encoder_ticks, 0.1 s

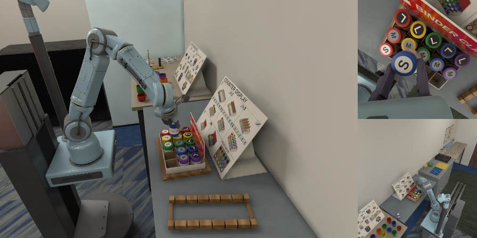R joints -11 23 -51 111 31 71 49, 499 -147 155, 30 29 -91, 72 -70 1, 42. Torso joints 410. Base. Camera 388 -971 694, 12 84 -52, 98 -17 -4
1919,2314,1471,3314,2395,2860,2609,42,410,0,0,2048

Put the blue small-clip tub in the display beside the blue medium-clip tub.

2008,2332,1483,3310,2387,2889,2526,32,410,0,0,2048
